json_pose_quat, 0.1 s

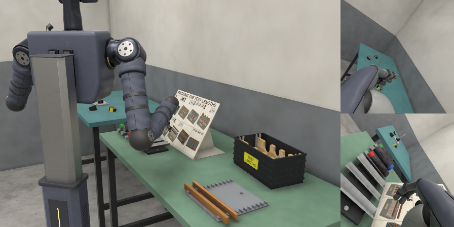R 389 -280 145, 43 -9 -90, 70 66 27, 56, tips 15 12 125, 23 82 126, 6 83 125, -10 40 66, -21 39 60. L 548 286 510, 68 -69 -24, -72 -70 -1, 96, tips 15 12 123, 21 -106 124, 4 -106 125, -13 -107 122, -28 -104 102. Base. Camera -1147 -691 637, 94 24 -26, 24 -97 -1
{"right": {"position": [0.389, -0.280, 0.145], "rotation": [0.218, 0.411, 0.884, 0.049], "gripper": 0.056, "thumb": [0.015, 0.012, 0.125], "index": [0.023, 0.082, 0.126], "middle": [0.006, 0.083, 0.125], "ring": [-0.010, 0.040, 0.066], "little": [-0.021, 0.039, 0.060]}, "left": {"position": [0.548, 0.286, 0.510], "rotation": [0.237, 0.725, -0.308, 0.568], "gripper": 0.096, "thumb": [0.015, 0.012, 0.123], "index": [0.021, -0.106, 0.124], "middle": [0.004, -0.106, 0.125], "ring": [-0.013, -0.107, 0.122], "little": [-0.028, -0.104, 0.102]}, "base": [0.000, 0.000, 0.000]}

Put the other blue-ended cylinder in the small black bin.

{"right": {"position": [0.422, -0.230, 0.140], "rotation": [0.209, 0.406, 0.888, 0.058], "middle": [0.006, 0.082, 0.125], "ring": [-0.010, 0.041, 0.066]}, "left": {"position": [0.549, 0.285, 0.510]}}
